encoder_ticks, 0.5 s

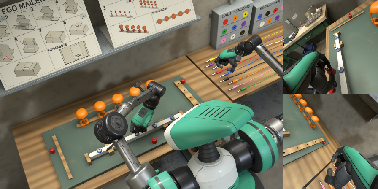R joints 117 84 -71 99 102 -80 -8, 531 -397 183, 1 1 -100, 90 43 1, 10, tips 17 30 106, 18 65 108, 6 44 74, -10 40 66, -21 39 60. L joints 147 14 -121 94 122 -108 171, 482 101 96, 1 1 -100, 31 -95 -1, 8, tips 18 -30 107, 18 -62 108, 6 -45 63, -10 -42 56, -22 -42 51. Torso joints 110. Base. Camera -423 447 1306, 65 -27 -71, -46 -88 -9
3381,3008,1237,3174,3204,1140,1955,10,17,30,106,18,65,108,6,44,74,-10,40,66,-21,39,60,3722,2208,669,3120,3437,815,3998,8,18,-30,107,18,-62,108,6,-45,63,-10,-42,56,-22,-42,51,110,0,0,2048

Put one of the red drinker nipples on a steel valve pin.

3381,3009,1237,3174,3206,1140,1954,10,17,30,106,18,64,108,6,44,74,-10,40,65,-21,39,60,3797,2141,553,3093,3559,886,4010,0,18,-39,103,20,-53,104,6,-45,62,-10,-42,56,-22,-42,51,110,0,0,2048
